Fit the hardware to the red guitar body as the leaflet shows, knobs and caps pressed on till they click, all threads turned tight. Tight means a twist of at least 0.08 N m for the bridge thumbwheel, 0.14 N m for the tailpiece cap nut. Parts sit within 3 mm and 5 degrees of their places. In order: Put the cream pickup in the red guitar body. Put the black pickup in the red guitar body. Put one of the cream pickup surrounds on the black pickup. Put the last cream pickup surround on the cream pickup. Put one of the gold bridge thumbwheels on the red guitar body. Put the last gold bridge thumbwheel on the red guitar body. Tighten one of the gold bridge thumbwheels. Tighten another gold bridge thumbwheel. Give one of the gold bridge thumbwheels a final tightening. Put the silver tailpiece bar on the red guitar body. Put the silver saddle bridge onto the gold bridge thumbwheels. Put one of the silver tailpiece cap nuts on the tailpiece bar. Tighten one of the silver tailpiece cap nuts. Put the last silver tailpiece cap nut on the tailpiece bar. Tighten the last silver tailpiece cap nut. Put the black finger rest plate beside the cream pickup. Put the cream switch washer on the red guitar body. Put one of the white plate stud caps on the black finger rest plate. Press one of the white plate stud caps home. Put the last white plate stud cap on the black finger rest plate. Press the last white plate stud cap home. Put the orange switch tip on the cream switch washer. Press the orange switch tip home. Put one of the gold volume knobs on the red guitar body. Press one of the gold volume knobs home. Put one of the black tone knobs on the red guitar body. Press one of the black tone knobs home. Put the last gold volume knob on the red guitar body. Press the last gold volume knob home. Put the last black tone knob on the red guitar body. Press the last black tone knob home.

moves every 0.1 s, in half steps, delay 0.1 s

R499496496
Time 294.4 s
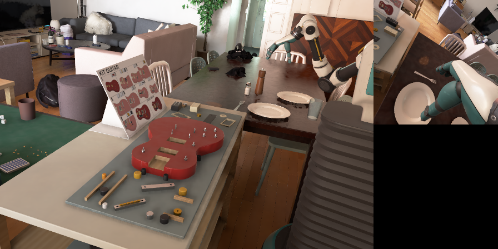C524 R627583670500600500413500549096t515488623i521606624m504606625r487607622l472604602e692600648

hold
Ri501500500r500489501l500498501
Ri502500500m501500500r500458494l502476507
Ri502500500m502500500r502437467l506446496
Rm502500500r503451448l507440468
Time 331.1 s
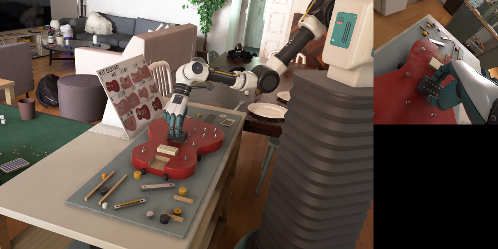C524 R502632523500600500470500405033t515522624i523570625m506570625r490543556l478542551e584583560

hold
R502496498495500507500
R502496500490500514500
R504498501486500516500
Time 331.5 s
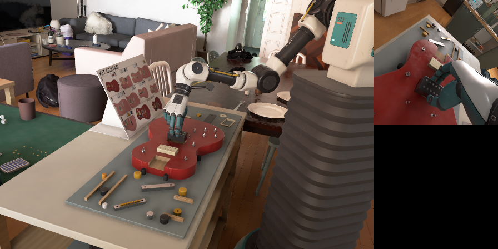C524 R501632523499600499470498405033t515522624i523570625m506570625r490543556l478542551e585584560

R505500503486500514500
R504504501491500509500
R504504499
R506502497
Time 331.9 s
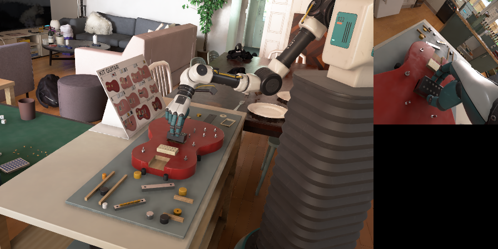C524 R501633523490599491470488405033t515522624i523570625m506570625r490543556l478542551e589587564

R508498499
R506498501502500498500
R504496501503500495500
R500498498509500491500
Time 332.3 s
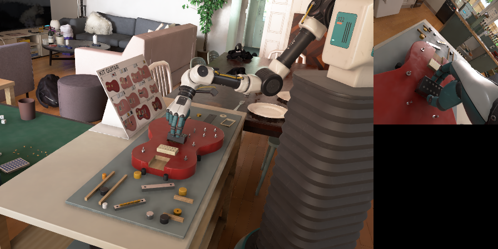C524 R502634523490599491470488405033t515522624i523570625m506570625r490543556l478542551e590587565

R497500494512500488500
R497504492512500488500
R497504494511500490500
R499504496507500493500
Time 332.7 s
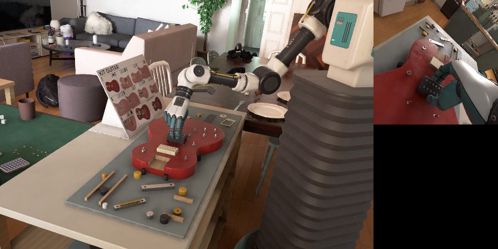C524 R502635523497600497470496405033t514522624i523570625m506570625r490543556l478542551e586585561

R500506498
R502508498
R502508498
R502504498500500502500
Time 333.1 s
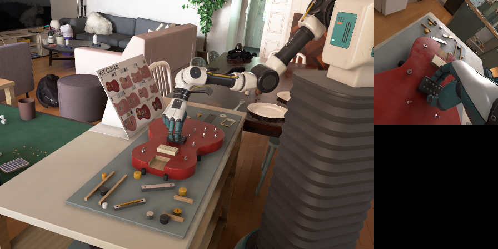C524 R501637523500600500470500405033t515522624i523570625m506570625r490543556l478542551e584583559

R502502500
R502500500
hold
hold
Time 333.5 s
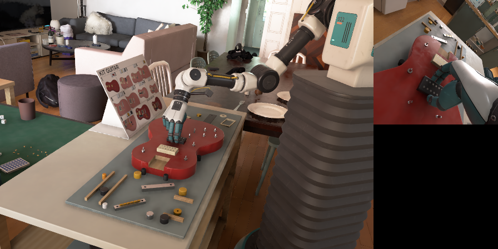C524 R501638523500600500470500405033t515522624i523570625m506570625r490543556l478542551e584583559

Rt500513497i500494499m500494498
R502496498500498500500t500505499i500498499m500498499
R502494500t500499500i500501500m500501500
R502492500t500497500i500503500m500503500
R502486500t500495500i500505500m500505500
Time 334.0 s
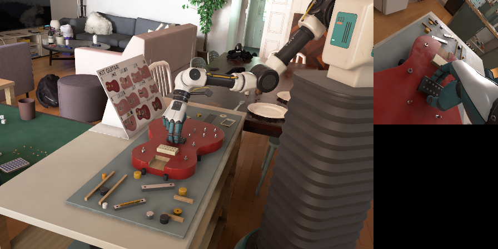C524 R501638523500600500471500404036t514520625i524571625m506571625r490543556l478542551e583583559

R502480500t500489500i500511500m500511500r500499504l501498503
R502470502t501492500i500509500m500509500l501497504
R504458512500502500500r500498507l500499503
R504452540500506500500l500499502
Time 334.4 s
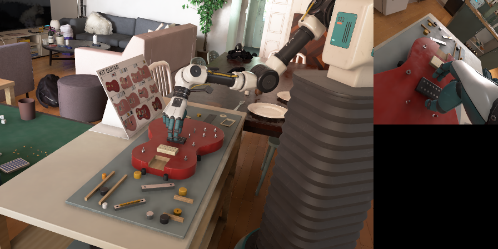C524 R501634523500600500471500404056t515511625i524582625m506582625r490541559l478540554e583583559

R506458572500512500500r500500504l500500502
R506472598500514500500r500500502
R505486610500516500500t500501500r500500502l501500502
R504492617500518500500
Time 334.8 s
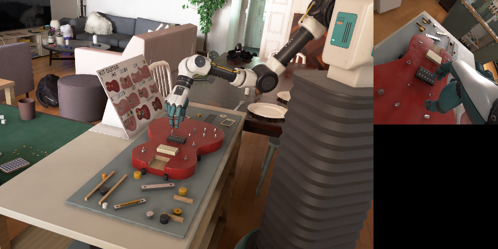C524 R502628538499600500463500407057t515511624i524582625m506582625r490540564l478540556e586585570

R504496619500518500500r500500501l500500502
R504496617500518500500l500500502
R504496617500518500500
R506496616500518500500
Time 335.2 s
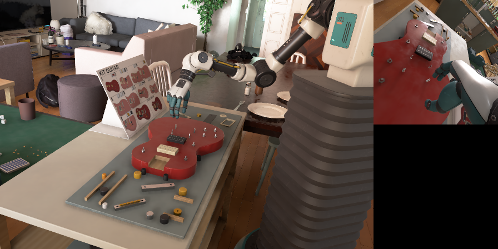C524 R502627562499600500452500412056t515511624i524582625m506582625r490540566l478540559e590585590

R506496618500518500500
R506496618500518500500
R504496617500518500500
R504500617500518500500
